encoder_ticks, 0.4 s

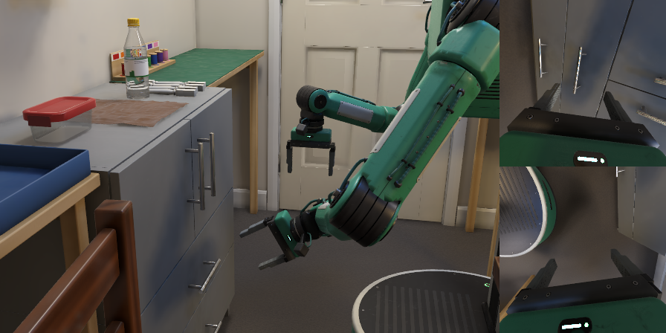R joints 12 27 -31 116 32 -110 131, 439 -200 589, 0 0 -100, 100 0 0, 108. L joints 33 29 -92 93 -30 -67 14, 536 105 472, 86 0 -50, 50 0 86, 86. Torso joints 478. Base. Camera 249 1363 1127, 22 -92 -32, -97 -23 0
2188,2360,1690,3371,2407,800,3540,108,2426,2382,1001,3106,1704,1282,2211,86,478,0,0,2048

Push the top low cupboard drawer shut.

2189,2359,1690,3371,2407,800,3540,108,2400,2406,980,3182,1674,1218,2210,110,478,0,0,2048
